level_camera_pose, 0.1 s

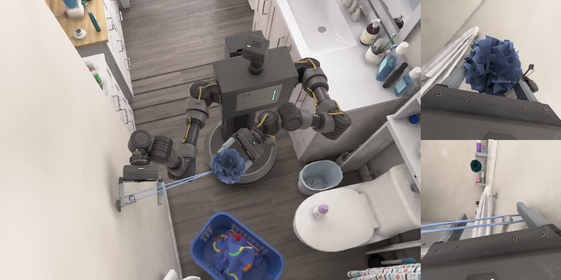R -261 1059 225, 10 4 -99, -94 -33 -11, 110. L 29 1083 366, -70 -3 -72, -57 -59 57, 94. Camera 2559, -3 92 38, 100 4 0
R435765306510504401406467489110 L507771341430497428443441557094

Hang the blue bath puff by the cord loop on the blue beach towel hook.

R434765306 L507771341431499428442442557084
